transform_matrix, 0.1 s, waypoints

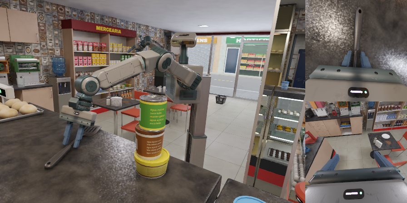R 391 -566 340, 61 -62 -50, -71 -70 1, 110. L 696 747 20, 26 23 -94, 94 -27 19, 28. Camera 537 1405 337, -18 -95 -24, -98 17 5
right matrix: 0.354 -0.713 0.605 0.391 -0.351 -0.701 -0.621 -0.566 0.867 0.008 -0.498 0.340; gripper: 0.110
left matrix: 0.207 0.944 0.258 0.696 0.936 -0.267 0.227 0.747 0.283 0.194 -0.939 0.020; gripper: 0.028

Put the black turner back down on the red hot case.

right matrix: 0.353 -0.713 0.606 0.391 -0.351 -0.701 -0.621 -0.566 0.867 0.007 -0.498 0.341
left matrix: 0.204 0.943 0.263 0.694 0.937 -0.266 0.225 0.745 0.282 0.201 -0.938 0.034; gripper: 0.056
